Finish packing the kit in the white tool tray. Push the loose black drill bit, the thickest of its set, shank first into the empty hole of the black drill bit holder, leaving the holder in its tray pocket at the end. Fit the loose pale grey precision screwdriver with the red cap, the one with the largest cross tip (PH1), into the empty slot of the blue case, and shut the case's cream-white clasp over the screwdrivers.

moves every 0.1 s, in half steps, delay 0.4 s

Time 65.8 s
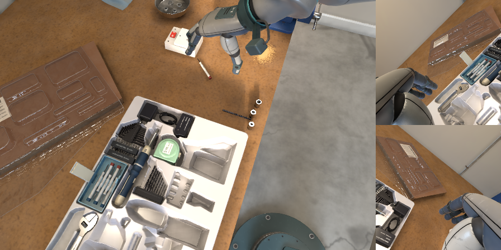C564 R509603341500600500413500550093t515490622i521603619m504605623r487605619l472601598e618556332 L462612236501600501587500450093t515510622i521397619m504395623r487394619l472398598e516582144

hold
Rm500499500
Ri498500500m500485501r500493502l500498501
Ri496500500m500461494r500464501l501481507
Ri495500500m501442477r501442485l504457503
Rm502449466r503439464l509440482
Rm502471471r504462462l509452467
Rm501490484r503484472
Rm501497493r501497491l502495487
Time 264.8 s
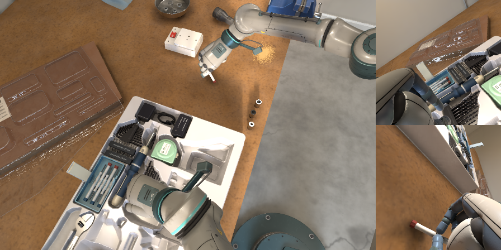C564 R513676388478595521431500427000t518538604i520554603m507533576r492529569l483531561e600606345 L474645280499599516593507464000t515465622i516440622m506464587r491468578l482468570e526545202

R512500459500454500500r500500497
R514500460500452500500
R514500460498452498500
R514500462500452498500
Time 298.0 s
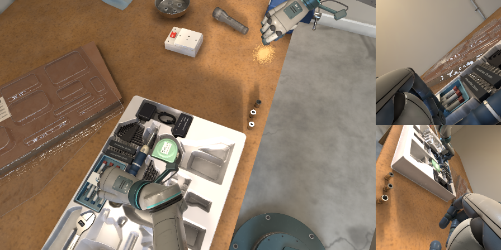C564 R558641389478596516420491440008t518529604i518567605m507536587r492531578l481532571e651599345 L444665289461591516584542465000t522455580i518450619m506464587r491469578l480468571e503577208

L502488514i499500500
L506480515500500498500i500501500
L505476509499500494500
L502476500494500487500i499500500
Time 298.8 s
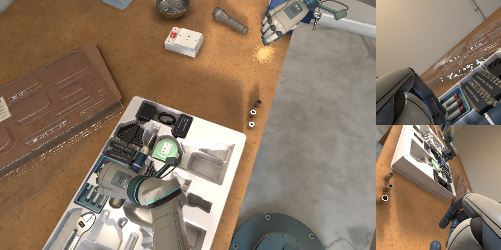C564 R558641389478596516420491440008t518529604i518567605m507536587r492531578l481532571e651599345 L444661291464592515585539465000t522455580i518451619m506464587r491469578l480468571e504575209

L500500502
L502502502500500502500
L511514508504502513500
L518526513509504522500
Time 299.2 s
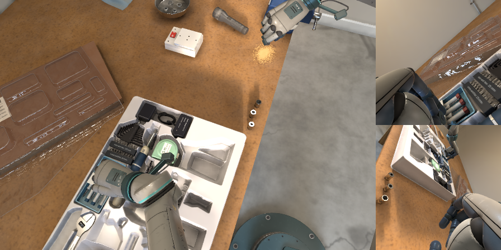C564 R558641389478596516420491440008t518529604i518567605m507536587r492531578l481532571e651599345 L445658291471595512588531463000t522455580i518450619m506464587r491469578l480468571e506571209

L514530512508504515500
L505530505
L499518496
L495506491
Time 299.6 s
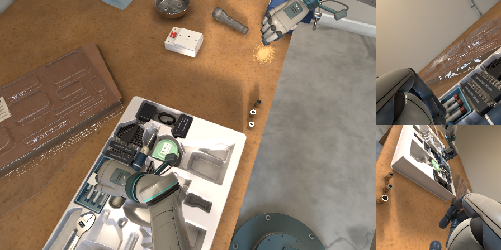C564 R558641389478596516420491440008t518529604i518567605m507536587r492531578l481532571e651599345 L446660292466593514585537463000t522455580i518450619m506464587r491469578l480468571e506572209

L494502487
L494502487
L492502485500500500500
L492504485
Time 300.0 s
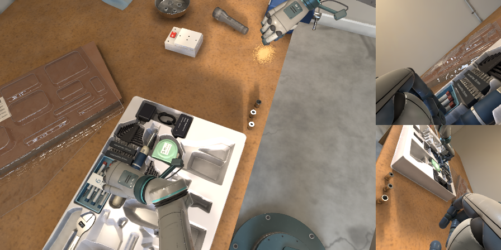C564 R558641389478596516420492440008t518529604i518567605m507536587r492531578l481532571e651599345 L447665293461591516583542463000t522455580i518450619m506464587r491469578l480468571e504577211

L496506489
Li500501500
L497506495
hold
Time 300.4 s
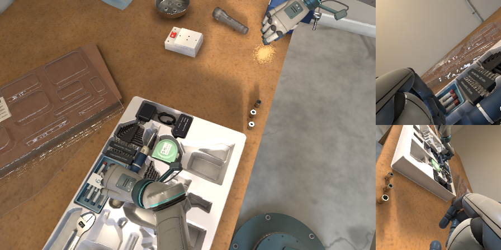C564 R558641389478596516420491440008t518529604i518567605m507536587r492531578l481532571e651599345 L446664290461591517583542463000t522455580i518450619m506464587r491469578l480468571e504576209

hold
hold
hold
hold
hold
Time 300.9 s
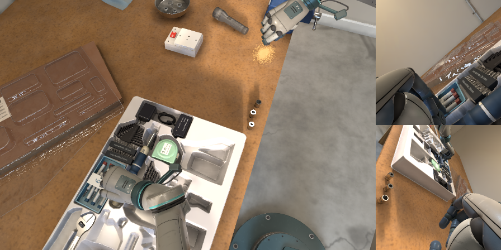C564 R558641389478596516420491440008t518529604i518567605m507536587r492531578l481532571e651599345 L446664290461591517583542463000t522455580i518450619m506464587r491469578l480468571e504576208

hold
Li499501499
hold
Li500502499
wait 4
Li500502499
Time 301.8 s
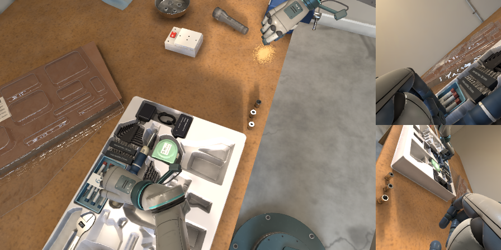C564 R558641389478596516420491440008t518529604i518567605m507536587r492531578l481532571e651599345 L446664290461591517583542463000t522455580i518450619m506464587r491469578l480468571e504576208

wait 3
Li500502499
Li500501500
Li500502499
hold
Li500504499
Li500505498
Li501505498
Li501507497
L501500496i501506498
L500494498
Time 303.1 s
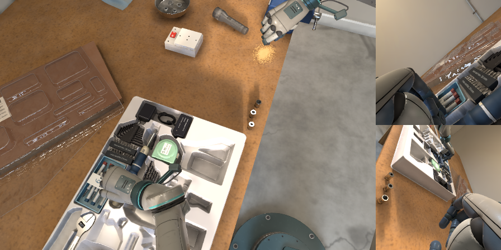C564 R558641389478596516420491440008t518529604i518567605m507536587r492531578l481532571e651599345 L446664290461591517583542463000t522455580i518451619m506464587r491469578l480468571e504576208

L500484498i501506497
L500472498i501504498
L505452493497500493500i500502499
L511434483492500485500i499497502e521448471
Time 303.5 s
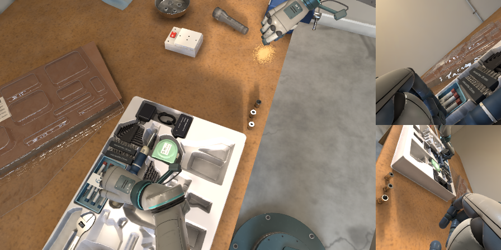C564 R558641389478596516420491440008t518529604i518567605m507536587r492531578l481532571e651599345 L446664290461591517583542463000t522455580i518454618m506464587r491469578l480468571e504576208

L517430472491500480500i499496502
L520432465493500483500i499497501
L519436458493498483500i499497501
L519440456491498482500
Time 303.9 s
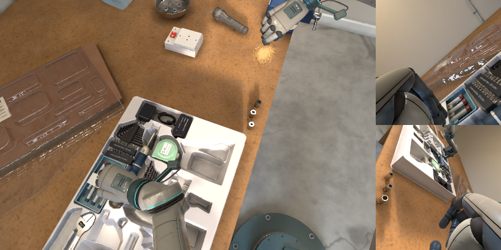C564 R558641389478596516420491440008t518529604i518567605m507536587r492531578l481532571e651599345 L446656288465592515584538462000t522455580i519457617m506464587r491469578l480468571e505571206

L513460472494500489500
L506486489
L500500498498500498500
hold
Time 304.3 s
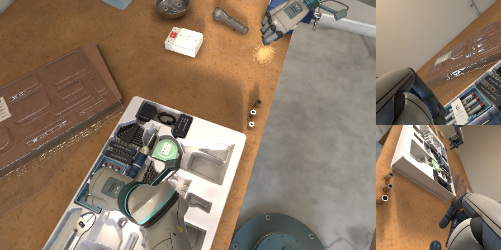C564 R558641389478596516420491440008t518529604i518567605m507536587r492531578l481532571e651599345 L451641280478597510589525461000t522455580i518451619m506464587r491469578l480468571e512559197

hold
L500500500
hold
hold
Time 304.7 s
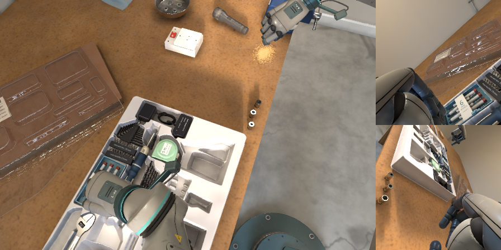C564 R558641389478596516420491440008t518529604i518567605m507536587r492531578l481532571e651599345 L453638278481598508589521460000t522455580i518451619m506464587r491469578l480468571e514555193

hold
hold
hold
hold
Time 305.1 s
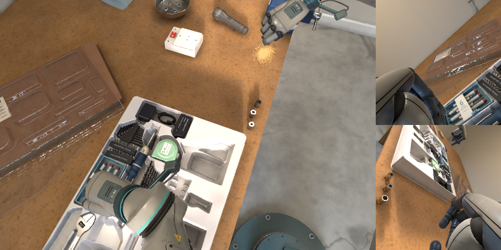C564 R558641389478596516420491440008t518529604i518567605m507536587r492531578l481532571e651599345 L453638278481598508589521460000t522455580i518451619m506464587r491469578l480468571e514555193

hold
hold
hold
hold
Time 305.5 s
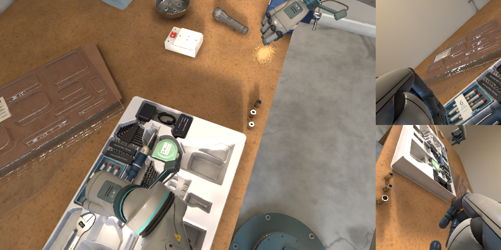C564 R558641389478596516420491440008t518529604i518567605m507536587r492531578l481532571e651599345 L453638278481598508590521460000t522455580i518451619m506464587r491469578l480468571e514555193

hold
hold
hold
hold
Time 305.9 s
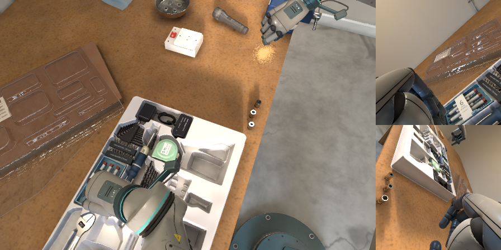C564 R558641389478596516420491440008t518529604i518567605m507536587r492531578l481532571e651599345 L453638278481598508590521460000t522455580i518451619m506464587r491469578l480468571e514555193

done
